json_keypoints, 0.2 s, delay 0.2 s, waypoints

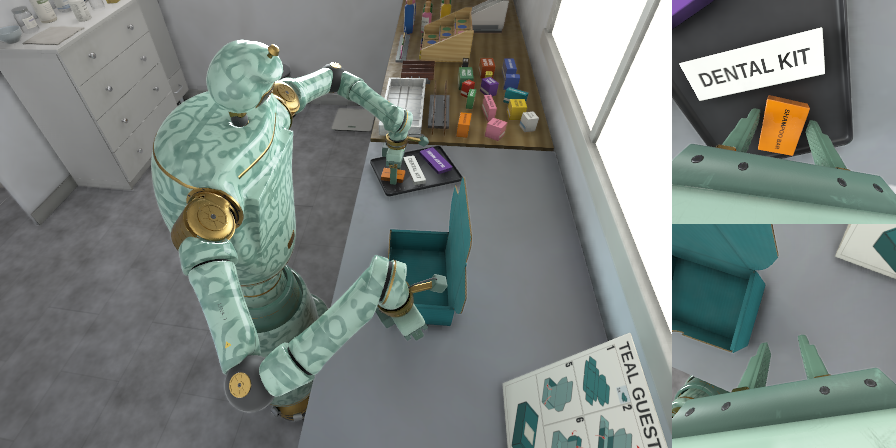R 515 -274 151, 26 20 -94, 58 -82 -1, 39. L 412 376 20, -1 0 -100, -7 -100 0, 64. Base. Camera 510 -737 927, -20 67 -72, 98 21 -7
{"right": {"points": [484.0, -297.1, 264.7, 498.5, -249.5, 151.6, 532.4, -297.6, 151.0]}, "left": {"points": [413.2, 376.0, 139.9, 409.3, 334.2, 19.9, 415.6, 417.8, 19.9]}, "base": [0.0, 0.0, 0.000]}

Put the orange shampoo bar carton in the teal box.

{"right": {"points": [484.3, -297.4, 265.0, 499.1, -249.5, 152.1, 532.6, -297.8, 151.4]}, "left": {"points": [413.1, 376.1, 140.0, 409.7, 339.7, 20.0, 415.1, 412.4, 20.0]}, "base": [0.2, 0.4, 0.000]}
